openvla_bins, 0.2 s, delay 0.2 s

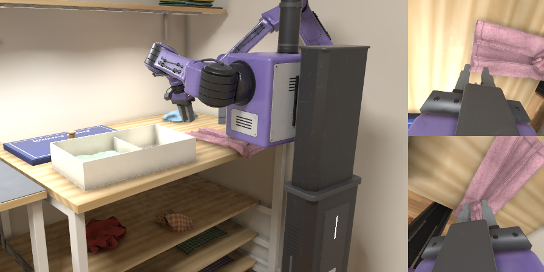R 70 -62 1543, -1 96 27, 4 -27 96, 29. L -68 -74 1665, 23 91 36, 71 9 -70, 29. Base. Camera 455, 1 -96 -27

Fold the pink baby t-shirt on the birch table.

124 127 137 127 118 127 79 128 128 128 128 128 128 79 128 128 128
